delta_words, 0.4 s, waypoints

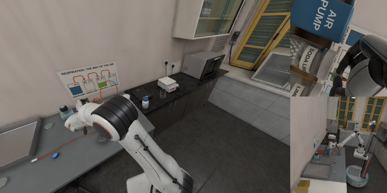R -420 557 601, 34 33 88, -94 3 35, 0, tips 25 51 154, 26 78 157, 9 65 88, -14 61 79, -32 60 72. Base. Camera 719, 0 62 79, 100 0 0

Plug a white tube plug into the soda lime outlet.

R down 7 tipaway 0 open 1t502514493i502488493m500499501r500500500l501500500 B500500500
